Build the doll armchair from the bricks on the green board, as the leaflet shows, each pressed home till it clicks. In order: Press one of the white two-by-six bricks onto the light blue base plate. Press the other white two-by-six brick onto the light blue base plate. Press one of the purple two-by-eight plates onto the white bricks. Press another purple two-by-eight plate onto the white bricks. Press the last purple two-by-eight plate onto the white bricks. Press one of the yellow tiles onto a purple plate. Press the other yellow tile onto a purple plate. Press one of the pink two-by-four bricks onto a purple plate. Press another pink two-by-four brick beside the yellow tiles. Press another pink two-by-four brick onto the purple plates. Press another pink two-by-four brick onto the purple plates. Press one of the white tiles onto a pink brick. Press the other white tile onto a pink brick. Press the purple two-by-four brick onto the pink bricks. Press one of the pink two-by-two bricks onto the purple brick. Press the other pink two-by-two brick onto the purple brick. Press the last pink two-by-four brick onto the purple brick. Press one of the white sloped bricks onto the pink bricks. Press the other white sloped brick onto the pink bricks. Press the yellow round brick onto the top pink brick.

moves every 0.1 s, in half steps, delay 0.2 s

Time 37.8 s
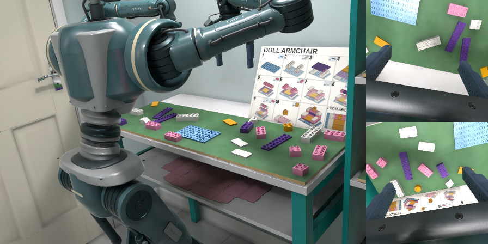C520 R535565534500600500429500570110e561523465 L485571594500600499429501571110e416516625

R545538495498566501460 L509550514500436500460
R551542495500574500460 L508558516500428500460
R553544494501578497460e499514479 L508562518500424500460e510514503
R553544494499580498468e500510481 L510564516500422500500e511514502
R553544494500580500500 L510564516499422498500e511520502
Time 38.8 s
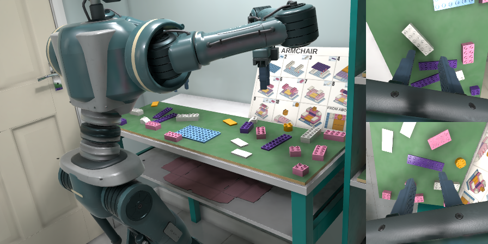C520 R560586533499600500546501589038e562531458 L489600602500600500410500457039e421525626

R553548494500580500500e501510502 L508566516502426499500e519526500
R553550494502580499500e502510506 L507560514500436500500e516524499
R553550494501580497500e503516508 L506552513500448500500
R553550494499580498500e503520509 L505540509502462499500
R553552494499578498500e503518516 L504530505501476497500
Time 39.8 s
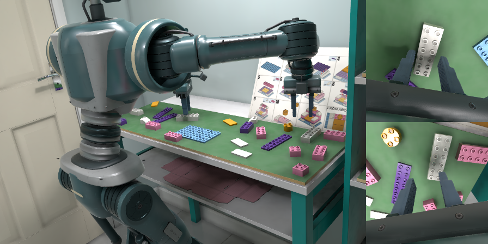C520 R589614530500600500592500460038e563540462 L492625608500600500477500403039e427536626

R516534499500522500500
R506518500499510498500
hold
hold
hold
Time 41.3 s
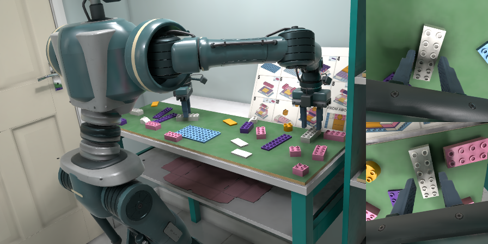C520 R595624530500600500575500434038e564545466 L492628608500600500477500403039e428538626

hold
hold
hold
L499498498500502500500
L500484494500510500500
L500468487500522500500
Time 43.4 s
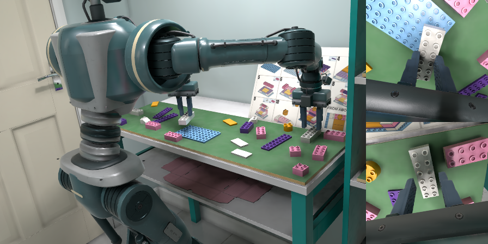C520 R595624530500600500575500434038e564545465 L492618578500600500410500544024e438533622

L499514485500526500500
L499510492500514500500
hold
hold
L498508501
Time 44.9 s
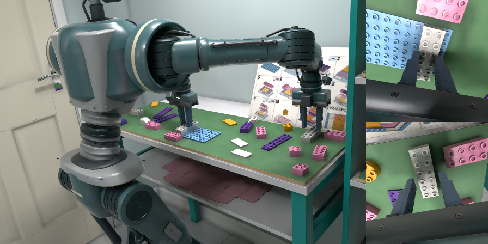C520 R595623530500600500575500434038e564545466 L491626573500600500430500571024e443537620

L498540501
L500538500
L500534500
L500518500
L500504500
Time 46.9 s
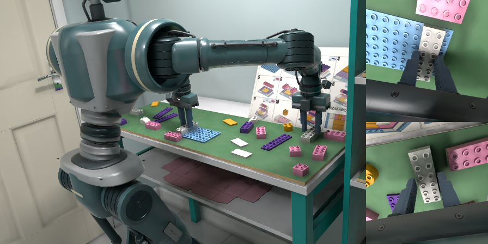C520 R594627530500600500575500433031e564546467 L491627573500600500430500571029e443538620

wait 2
R498498501 L500498500
R491482503 L498484505
R477464508 L494470513500498500514
R447456518 L485468535500494500500
R418462526501502502500e501474491 L475472562500492500500
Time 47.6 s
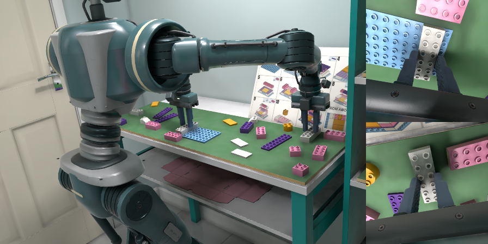C520 R594626530500600500575500433024e564546466 L491626573500600500430500571030e442537620

R399472533 L464480586500490500500e423478529
R388478537501502502500 L457486604500488500500e414482526
R382486539500502500500 L455494609501486502500
R382492539500502500500 L455500609501486502500
R380494539501502502500 L454504611500486500500
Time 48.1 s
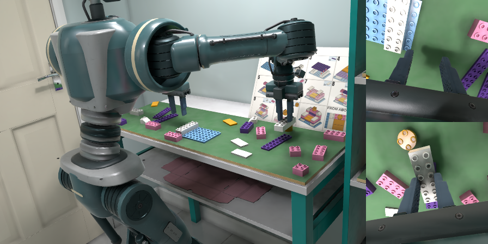C520 R571616537500600500574500433024e564540466 L483619592501600500424500565044e425531626

R380498539501502502500 L454508611500486500500
R382502539501502502500 L454514607500486500500
R384506538501502502500e491502577 L457520602501486502500e456510500
R386510537500504500500 L464524586501488502500e470508500
R389512534 L473526569500490500500e481514500
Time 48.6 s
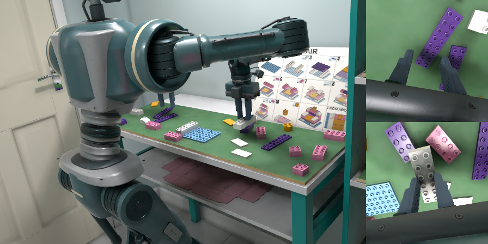C520 R542615546500600500573500431024e563540479 L472620619501600500417501556044e403533629

R402518529 L480528547e492516501
R420520525501502502500 L490526527502498499500e498512501
R446522516 L498516511502498499500e504506501
R467522509
R485514505
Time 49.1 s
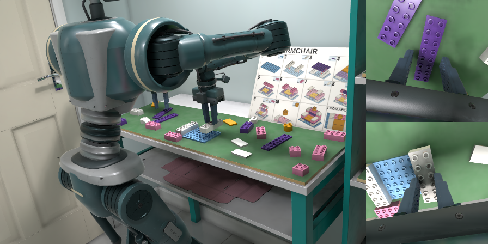C520 R513618555501600500571499430024e558543501 L464627638500600499412500548044e398537629

hold
R500500500
hold
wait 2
R504506499
R503510497500502500500
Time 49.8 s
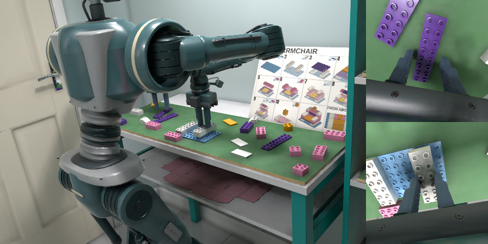C520 R507622557500600500571500429024e556546505 L464628638500600500412500548044e398537629

R501510497
R499508498
R500510500
R500510500
R500516500
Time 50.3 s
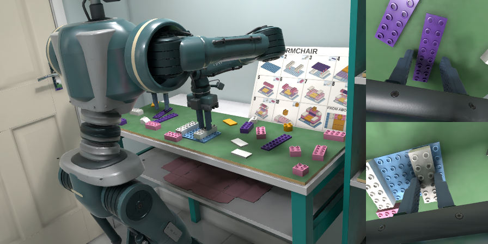C520 R507624557500600500570500429024e556547504 L464628638500600500412500548044e398537629

R500528500
R500536500
R501540497
R499536498
R499534498
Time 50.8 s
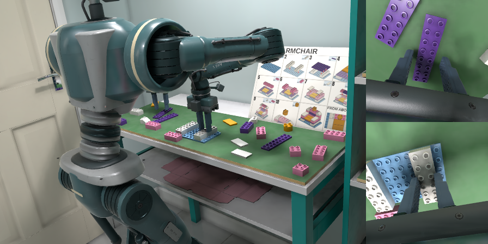C520 R507626557500600500570500429024e556548505 L464628638500600500412500548044e399537629

R500518500
R500504500
R500500500
hold
R500500500
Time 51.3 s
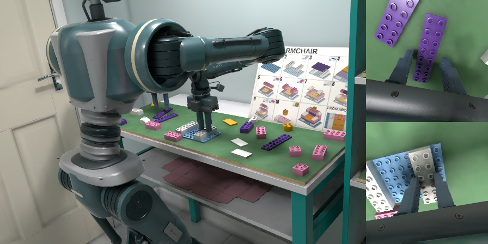C520 R507626557500600500570500429024e556548505 L464628638500600500412500548044e398537629

hold
L500502500
L500508500
L501514502
L501520502
L501520502
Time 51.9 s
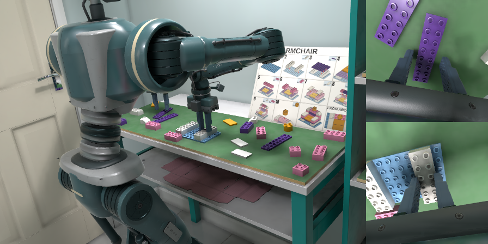C520 R507626557500600500570500429024e556548505 L464629638500600500412500548044e399537629

L500516500
R500500500500500500510 L500510500500500500460
R500500500500500500506 L500504500500500500460
L500500500500500500461
hold
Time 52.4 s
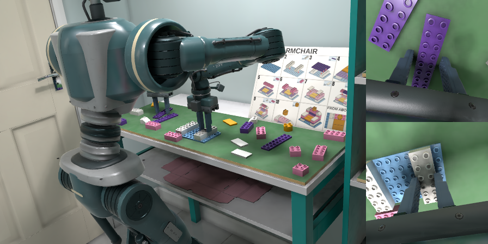C520 R507626557500600500570500429026e556548504 L464633639500600500412500548039e400539629

R502498499 L502498499
R505484496 L504482492500496500500
R516468492500500500508 L510466480500490500500
R542468479500502500500 L519460457500478500500
R569476461 L532464434500468500500
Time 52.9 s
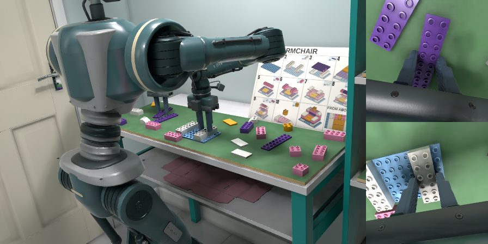C520 R508625557500600500570500429030e557547504 L464633638500600500412500547030e400538629

R593484451500504500500e529476407 L542470414500458500500e538480500
R607490442500506500500e523478395 L547476403500452500500e554482498
R613498440 L546482401500450500500e560486496
R614504439500504500500 L548486401500450500500e568490494
R612512438497506499500 L548490399500450500500e576492488
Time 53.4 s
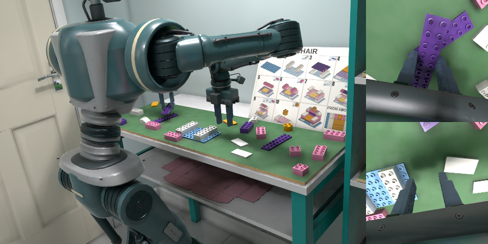C520 R528618546500600500568500427038e563541483 L473623619500600500401500516030e407533629

R606516440 L548494399499450498500
R594524448500504500500 L550496398499450498500
R577528459500504500500 L548498401499450498500
R553530471 L546502401500450500500
R530528483 L544504407500452500500
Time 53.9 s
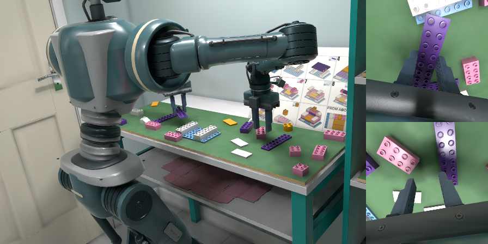C520 R555621532500600500565500424038e563542460 L485620594500600501403500475030e428532626

R513518494 L540508419499458498500e570506463
L532512434499466498500
L522514454499476498500
L515514469499484498500
L508510487
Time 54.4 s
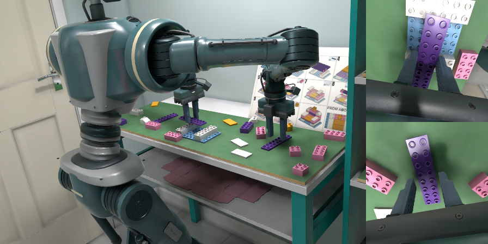C520 R565627527500600500564500423038e562544457 L497621570500600501422500437030e449535616

hold
hold
hold
L500504500
L498508501
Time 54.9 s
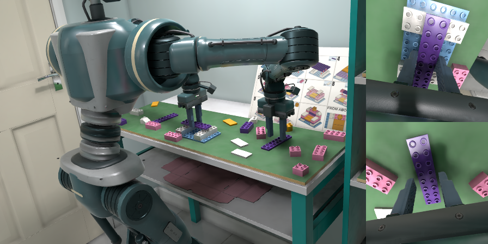C520 R565627527500600500564500423038e563544457 L500624564500600500429500430030e452537613

L498510501
L500508500
L500508500
L500510500
L500516500
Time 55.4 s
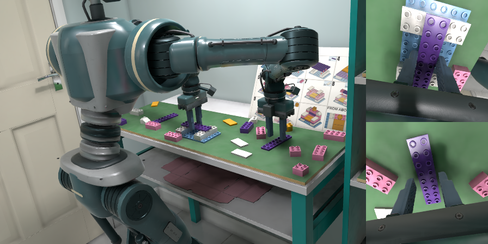C520 R565627527500600500564500423038e563544457 L499625564500600500429500430030e452538613

L500526500
L500534500
L500534500
L498534501
L498528501
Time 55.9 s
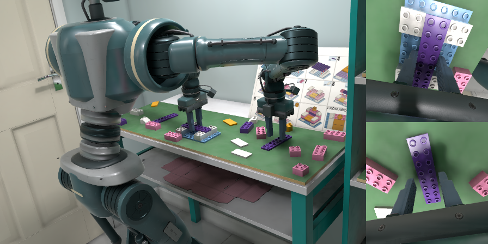C520 R564627527500600500564500423038e563544457 L499627564501600501429501430031e453539613

L498508501
L498492501
L498490501
hold
hold
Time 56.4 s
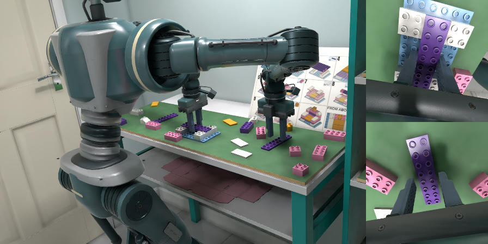C520 R565627527500600500564500423038e563544457 L499627564500600500429500430030e453539613

hold
R500506500
R500510500500502500500
R500512500
R500510500
R500508500
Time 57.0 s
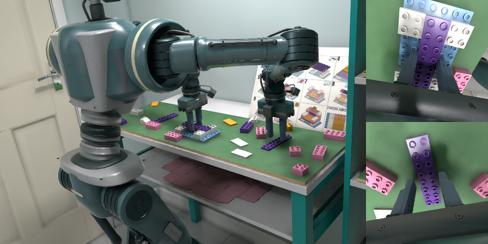C520 R565628527500600500564500423038e563544458 L499627564500600500429500430030e453539613

R500506500
hold
R500502500500500500462 L500500500500500500510
L500498500500500500507
hold
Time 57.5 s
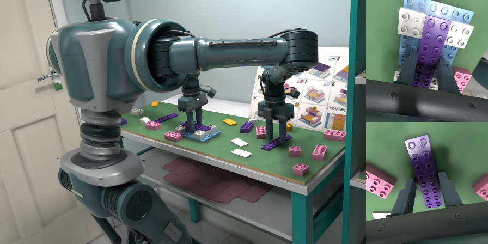C520 R565630527500600500564500423038e563545458 L499627564500600500429500430030e453539613

L500500500
hold
hold
R500496500 L500498500
R495478504500494500500 L499482503
R487460511500488500500 L496466508500494500500
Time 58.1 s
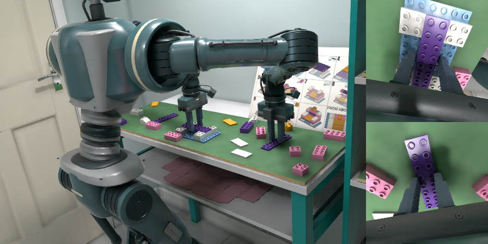C520 R565630527500600500564500423024e563545458 L499627564500600500429500430037e452539613

R466452529500472500500 L485464524500480500500
R443454543500456500500e507478538 L471472544498464501500
R430460554500444500500e508480554 L460480569500446500500
R423468560500438500500e504486566 L450488583500434500500
R420478562500436500500e503490575 L446496588500430500500e410488539
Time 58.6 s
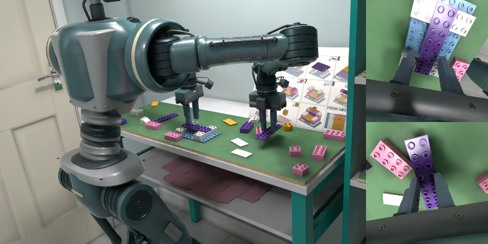C520 R558621532500600500578500437024e563541461 L496620569500600500440500420037e446534617

R420482562501436502500 L444500589500430500500
R418486562501436502500 L447504590500428500500
R417492560500436500500 L447510590500428500500
R418496562500436500500 L447516590500430500500
R420500562501436502500 L447520586501432502500e425506509
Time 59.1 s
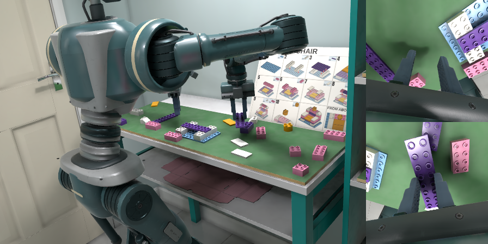C520 R536614548500600500600500493024e563538482 L482619593500600500501500400037e422532627

R421504559501436502500 L454524575501440502500e440508504
R425508558500440500500e464502584 L464528561500452500500e458510502
R435512550500448500500 L475530543500468500500e473514501
R447518542501456502500 L485528524502482499500
R463524528501470502500 L493520509503492501500
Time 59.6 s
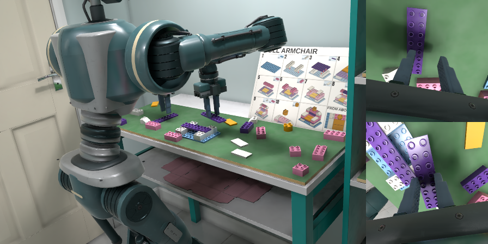C520 R514615565500600500586500550024e556540506 L469624615500600499557499418037e404535629

R478522516502484499500
R491514505502492499500 L500500500500500500500
hold
hold
hold
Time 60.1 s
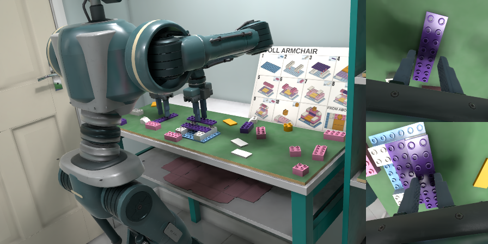C520 R505620571500600500571500570024e550543515 L467628618500600500564500423037e402537629

R498508501
R498516501500502500500
R498514501
R499510498
hold
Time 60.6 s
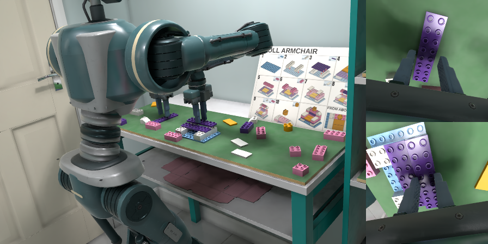C520 R505621571500600500571500570024e550544516 L467628618500600500564500423037e402537629

R497502497
R497504499
R499506498
R500508500
R500510500
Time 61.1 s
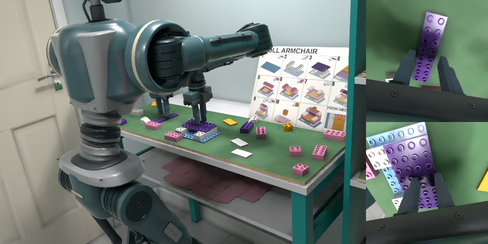C520 R504623571500600500571500570024e550545516 L467628618500600500564500423037e402537629

hold
hold
R500506500
R500502500500500500510
R500500500500500500506
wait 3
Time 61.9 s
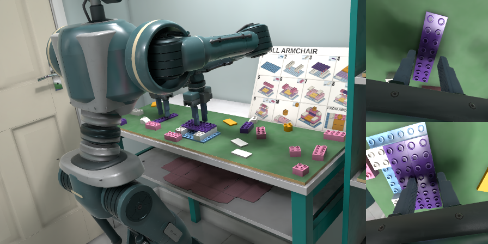C520 R504623571500600500571500570030e550545516 L467628618500600500564500423037e402537629

R501494502
R501488502500500500483
R501490502
hold
hold
hold
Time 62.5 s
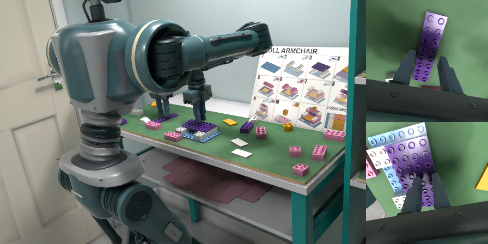C520 R504621571500600500571500570013e550544516 L467628618500600500564500423037e402537629

R500506500
R500512500
R500520500
R500524500
R500532500
R500534500
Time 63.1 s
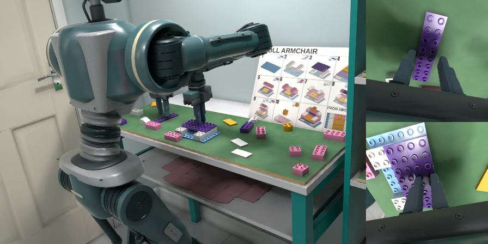C520 R504622571500600500571499570013e550545516 L467628618500600500564500423037e402537629

hold
R500532500
R500516500
R500502500
R500498500
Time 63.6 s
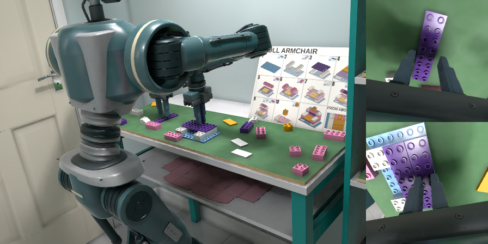C520 R504623571500600500571500570013e550546516 L467628618500600500564500423037e402537629

hold
hold
hold
L501506502
L501510502
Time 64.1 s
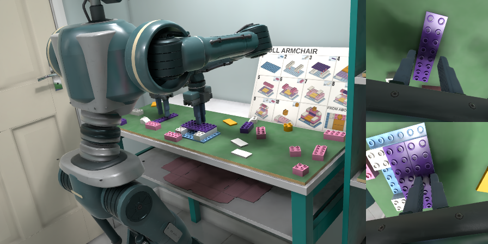C520 R504623572500600500571500570013e550545516 L467628618500600500564500423037e402537629

L501512502
L500510500
L500508500
L502506499
L502504499
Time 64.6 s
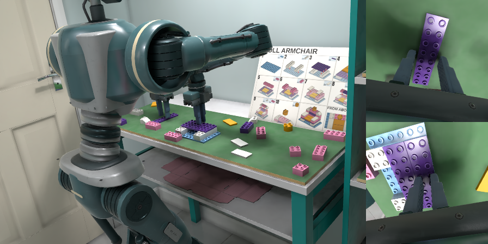C520 R504623572500600500571500570013e550545516 L467630618500600500564500423037e403538630

L500502500500500500462
hold
hold
hold
R502498499 L502496499
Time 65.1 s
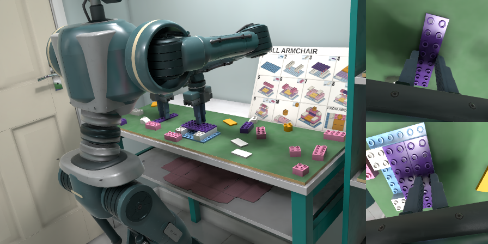C520 R504623571500600500571500570013e550545516 L467631618500600500564500423025e403538630

R511484501500504500500 L502478495500504500500
R526470502500506500531 L507458485500510500500
R553464505500512500500 L518448460500528500500
R579466509500520500500e522476467 L528450433500546500500
R601474510500524500500e523480462 L535460418501558502500
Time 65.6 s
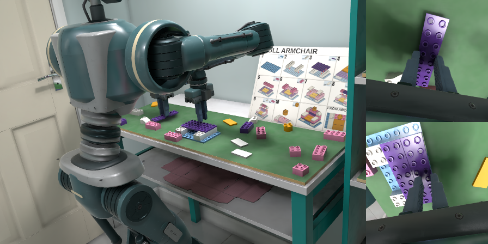C520 R507620572500600500573500569017e551544514 L468627617500600500561500421024e403536629

R611480508500526500500 L539472410501564502500
R613486510500528500500 L541482405498566501500
R607488510500526500500 L541488405498566501500
R594492508499522498500 L541494405498568501500
R578498507499518498500 L541498405500568500500e590498471
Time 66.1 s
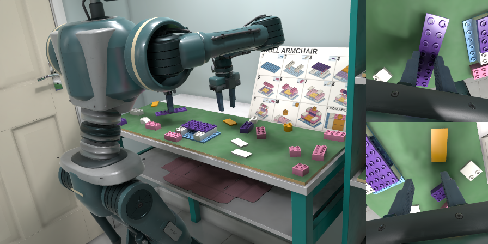C520 R530613574500600500585500553044e556540505 L476617598500600501518501402024e417531628

R557506506500514500500 L542504407500566500500e591500464
R537510502500510500500 L540508412498562501500e586506460
R518506502 L534510421498556501500
L528514435499546498500
L520518455499532498500
